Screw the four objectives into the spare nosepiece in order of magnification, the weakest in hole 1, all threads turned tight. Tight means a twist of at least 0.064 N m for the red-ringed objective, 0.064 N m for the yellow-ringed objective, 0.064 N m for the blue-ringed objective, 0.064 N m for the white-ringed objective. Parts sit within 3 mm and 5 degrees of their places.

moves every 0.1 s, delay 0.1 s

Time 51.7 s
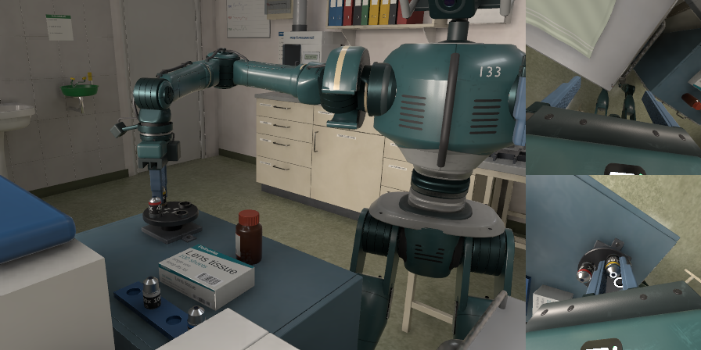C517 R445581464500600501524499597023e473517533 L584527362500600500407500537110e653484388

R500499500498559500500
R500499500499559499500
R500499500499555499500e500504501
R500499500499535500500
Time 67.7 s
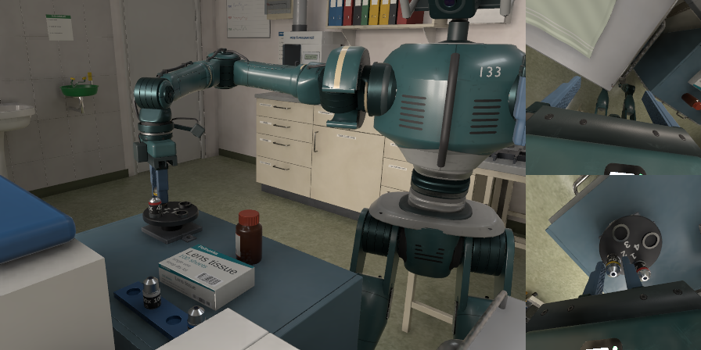C517 R445580464500600500549500413031e473517534 L584527362500600500407500537110e653484388

hold
R500500500500503500489
R500500500500510500500
R500500500500529500500
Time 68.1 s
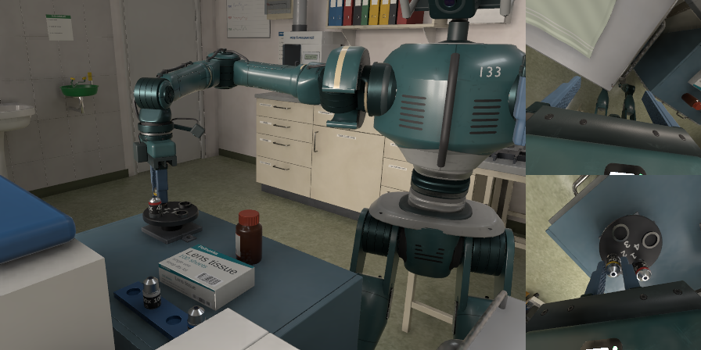C517 R445580464500600500543500410024e473517534 L584527362500600500407500537110e653484388

R500500500499548499495
R500500500499557499500
R500500500500559499500
R500500500500560500500e500503501
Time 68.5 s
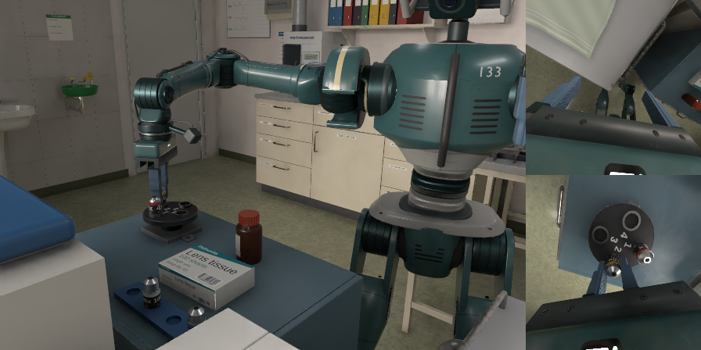C517 R445580464500600500465500406023e473517534 L584527362500600500407500537110e653484388

R500500500499560500500
R500500500499559499500
R500500500499559499500
R500500500499559500500
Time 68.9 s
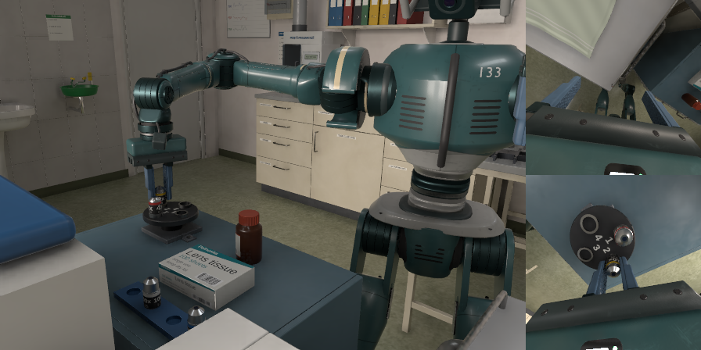C517 R445580464500600500405500469023e473517534 L584527362500600500407500537110e653484388

R500500500499559500500
R500500500499559499500
R500500500499559499500
R500500500499560500500
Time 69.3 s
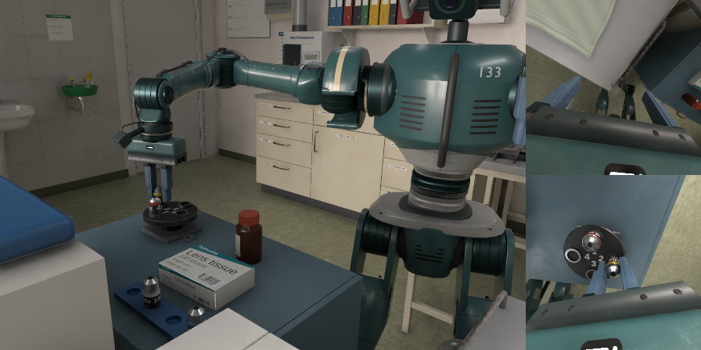C517 R445580464500600500416500555023e473517534 L584527362500600500407500537110e653484388

R500499500500560500500e500503501
R500499500499559499500
R500499500499559499500
R500499500499559499500
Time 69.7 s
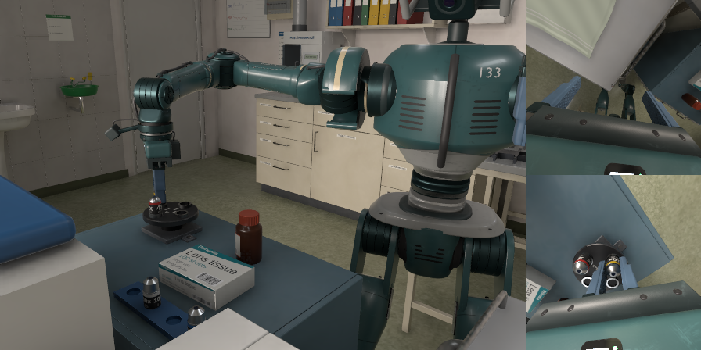C517 R445581464500600500491500600023e473517534 L584527362500600500407500537110e653484388

R500499500499559499500
R500499500499559500500
R500499500499559500500
R500499500499559500500
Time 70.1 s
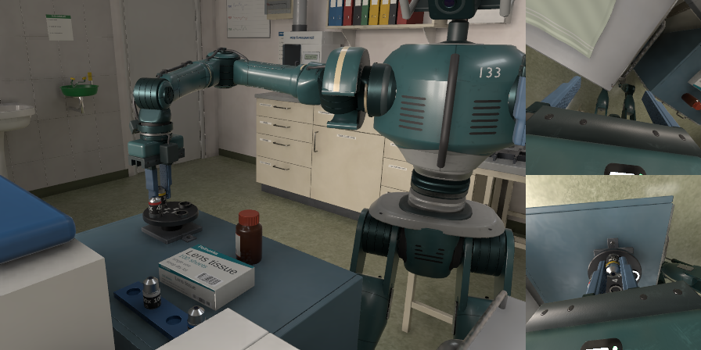C517 R445581464500600501572500569023e473517534 L584527362500600500407500537110e653484388

R500499500499555500500
R500499500499535500500
hold
hold
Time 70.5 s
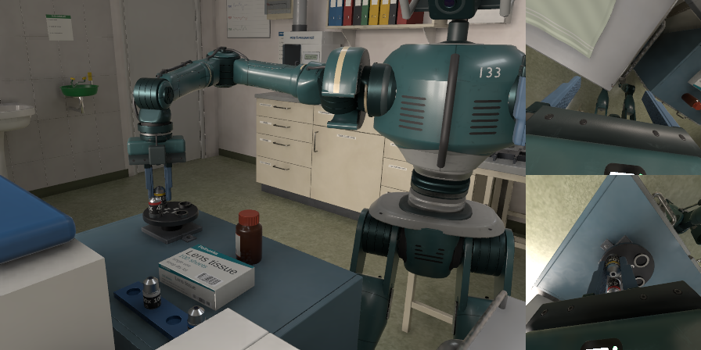C517 R445581464500600501597500523023e473516534 L584527362500600500407500537110e653484388

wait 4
R500498500
hold
hold
R500498500500498500510
R500498500500491500508
R501500500500471500500e500503501
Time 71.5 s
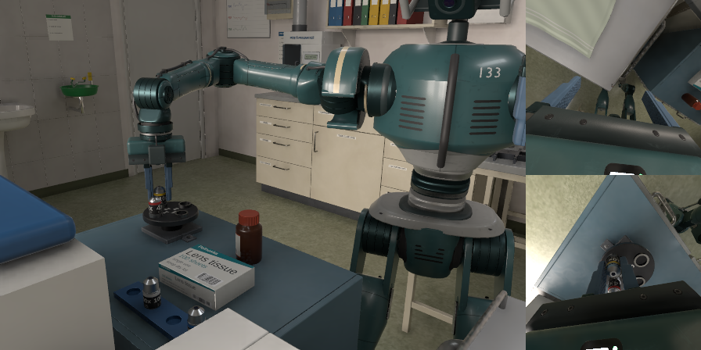C517 R445580464500600500596500526032e473516534 L584527362500600500407500537110e653484388

R500501500500452500500
R500501500500443500500
R500500500500441501500
R500500500500441501500
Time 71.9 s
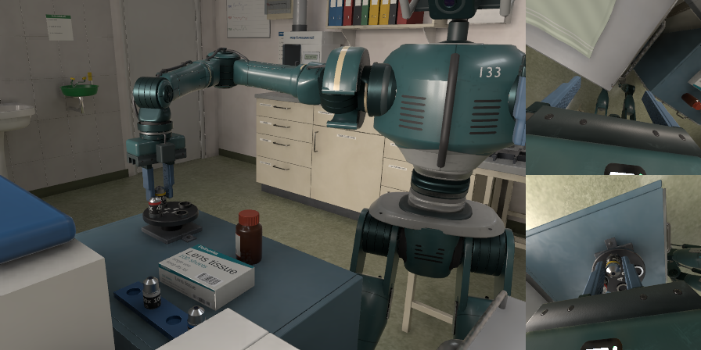C517 R445580464500600500555500583031e473517534 L584527362500600500407500537110e653484388

R500500500501441501500
R500500500501440500500
R501500500501440500500
R500500500500441501500
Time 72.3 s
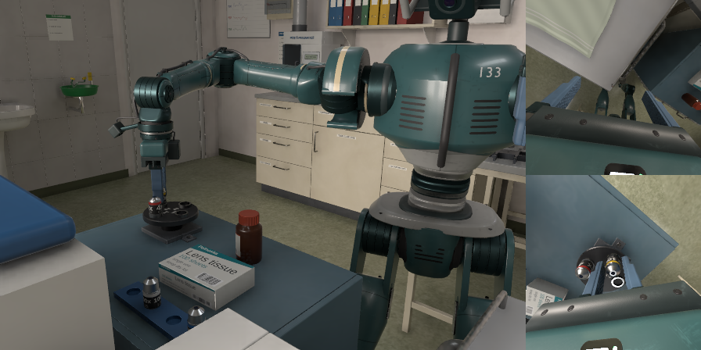C517 R445580464500600500469500595031e473517534 L584527362500600500407500537110e653484388

R500500500500441501500e500504501
R500500500501441500500
R500500500501441500500
R500500500501441501500
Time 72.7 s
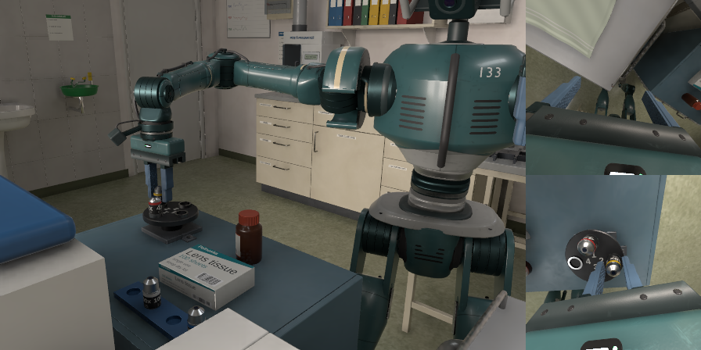C517 R445580464500600500406500535031e473518534 L584527362500600500407500537110e653484388

R500500500500441501500
R500500500500441500500
R500500500501441500500
R500500500501441501500
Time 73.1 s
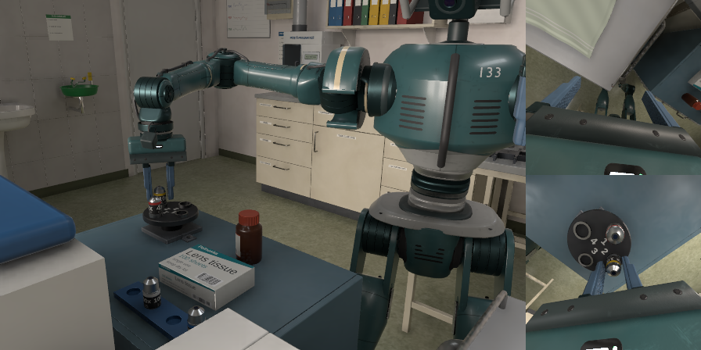C517 R445580464500600500414500449031e473517534 L584527362500600500407500537110e653484388

R500500500500441501500
R500500500500441500500
R500500500500440500500
R500500500500440501500e500504501
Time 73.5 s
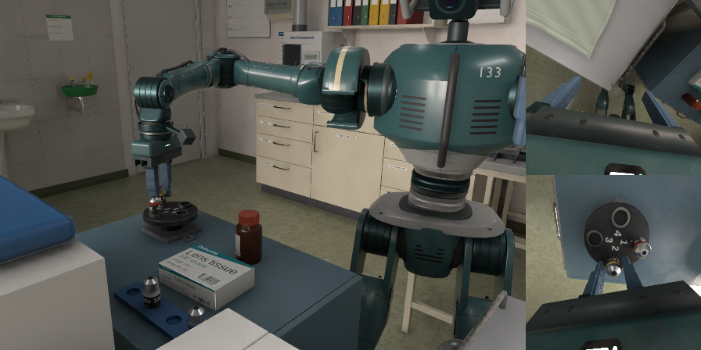C517 R445580464500600500486500401031e473517534 L584527362500600500407500537110e653484388

R500500500500445501500
R500500500501466500500
R500500500501488500500
hold
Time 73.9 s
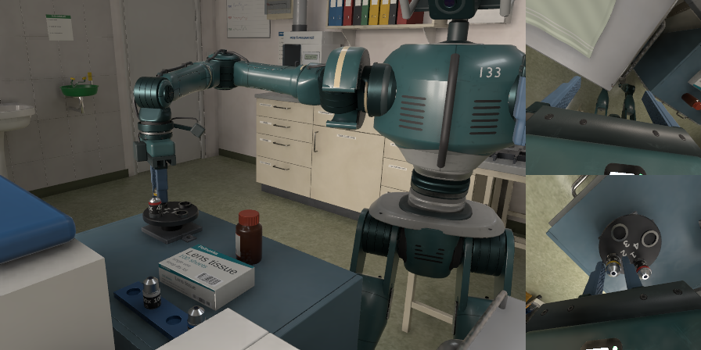C517 R445580464500600501549500413031e473518534 L584527362500600500407500537110e653484388

hold
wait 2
R500501500
hold
hold
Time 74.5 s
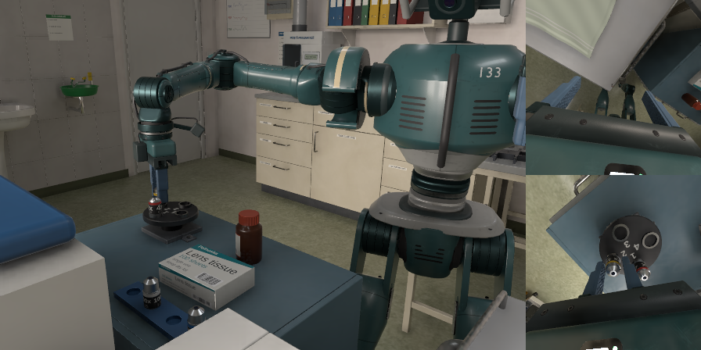C517 R445580464500600500549500413031e473518534 L584527362500600500407500537110e653484388

hold
R500500500500503500489
R500500500500509500500
R500500500499527500500
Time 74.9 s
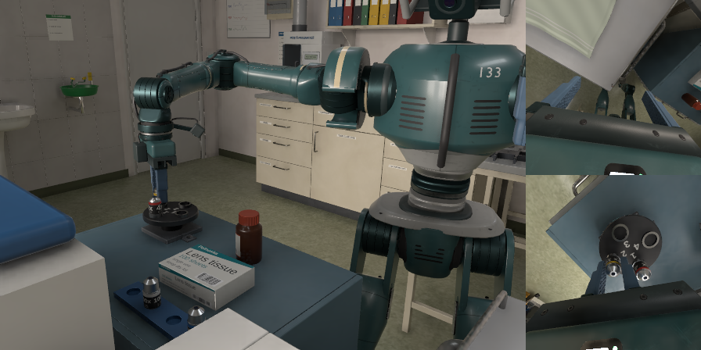C517 R445580464500600500543500410023e473518534 L584527362500600500407500537110e653484388

R500500500499546500495
R500500500500555499500
R500500500500556499500
R500500500499556500500
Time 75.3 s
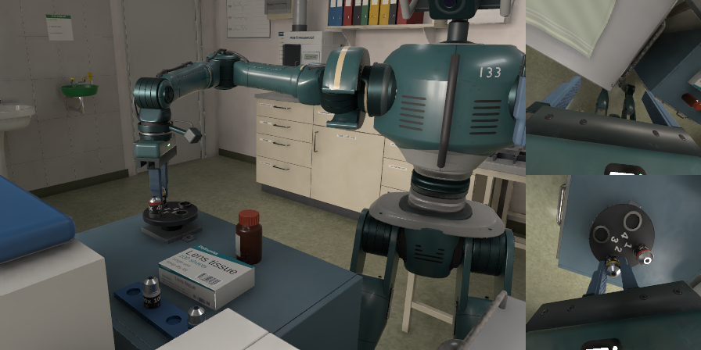C517 R445580464500600501469500405023e473518534 L584527362500600500407500537110e653484388

R500500500499556500500
R500500500499556499500
R500500500499556499500
R500500500499557500500
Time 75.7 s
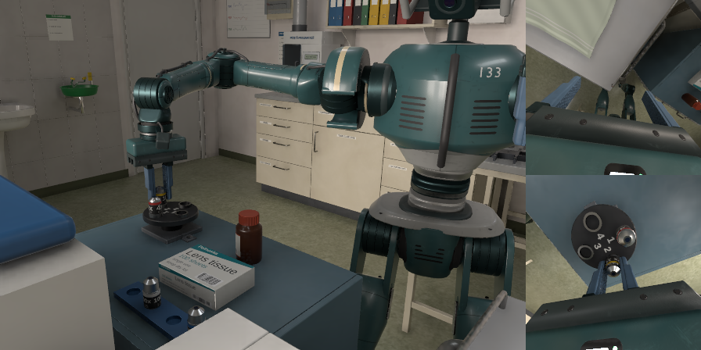C517 R445580464500600500408500461023e473517534 L584527362500600500407500537110e653484388

R500500500499557500500
R500500500499556500500e500503501
R500500500499556500500
R500500500499556499500
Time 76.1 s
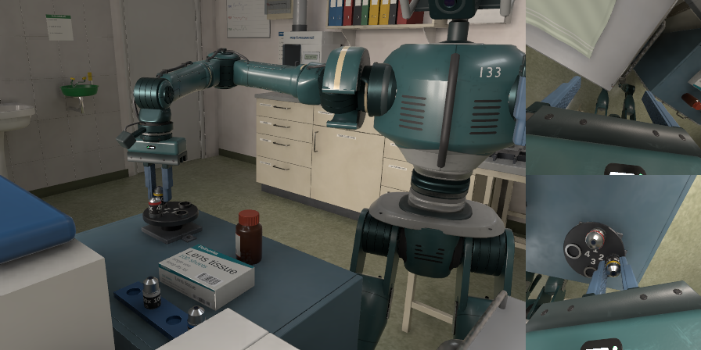C517 R445580464500600500410500544023e473518534 L584527362500600500407500537110e653484388

R500500500499556499500
R500500500500556499500
R500500500500556499500
R500500500499556500500
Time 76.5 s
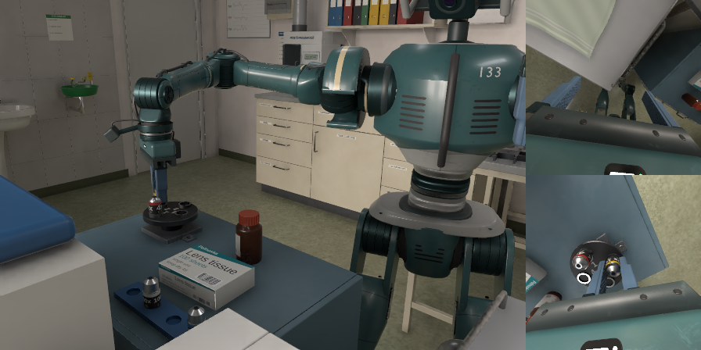C517 R445580464500600501473499596023e473517534 L584527362500600500407500537110e653484388

R500500500499557500500
R500500500499557499500
R500500500499556499500
R500500500499552500500
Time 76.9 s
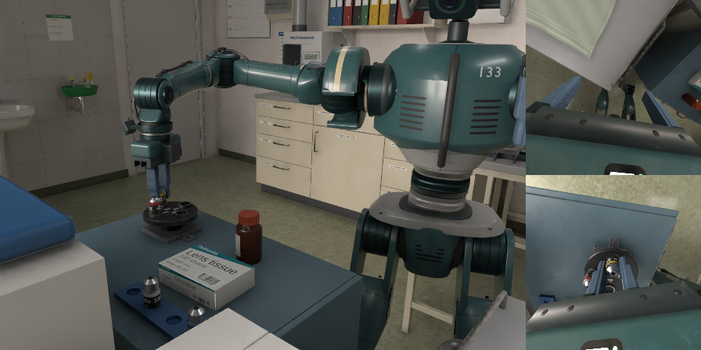C517 R445580464500600501555499583023e473517533 L584527362500600500407500537110e653484388

R500500500499548500500e500502500
R500500500499541500500
R500500500499534500500
R500500500499527500500
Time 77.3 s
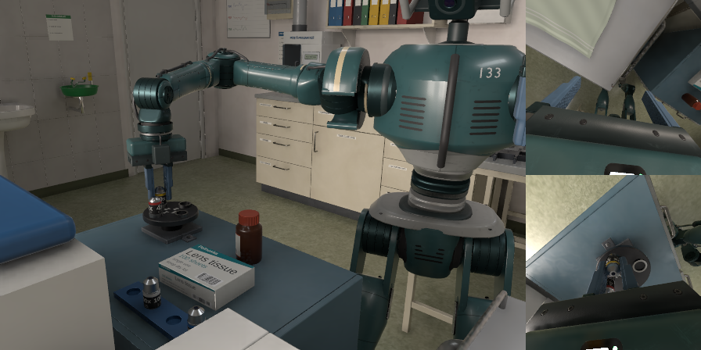C517 R445580464500600500594500535023e473517534 L584527362500600500407500537110e653484388

R500500500500521500500
R500500500500514500500
R500500500500510500500
hold
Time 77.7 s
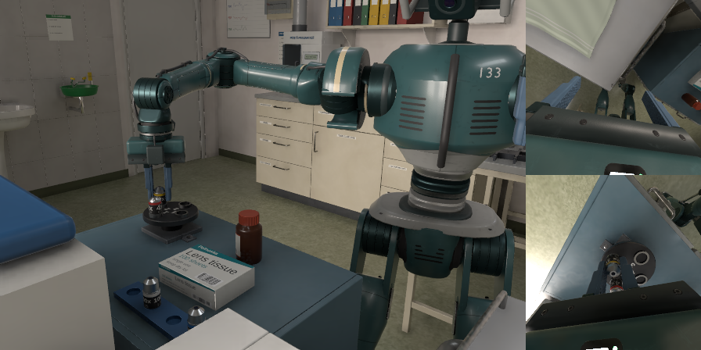C517 R445580464500600500599500512023e473517534 L584527362500600500407500537110e653484388

hold
hold
R500500500500501500514
hold
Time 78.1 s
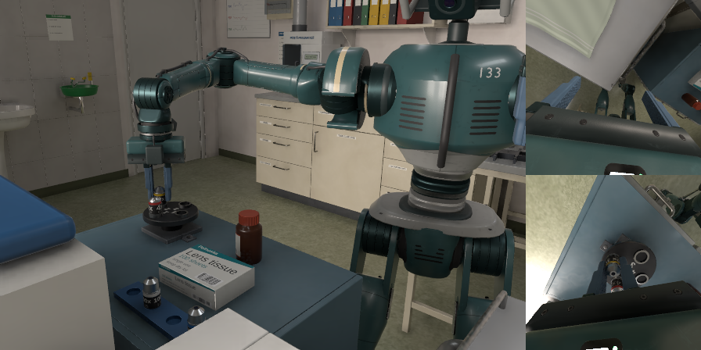C517 R445580464500600500599500511028e473517534 L584527362500600500407500537110e653484388

hold
hold
R500496500
R500488500
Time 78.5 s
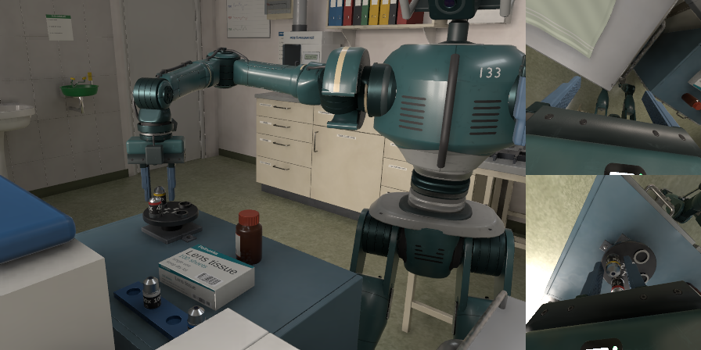C517 R445580464500600500599500510037e473517534 L584527362500600500407500537110e653484388

R502481495500498500500
R506477486500495500500
R510479472500485500500
R514486457500469500500
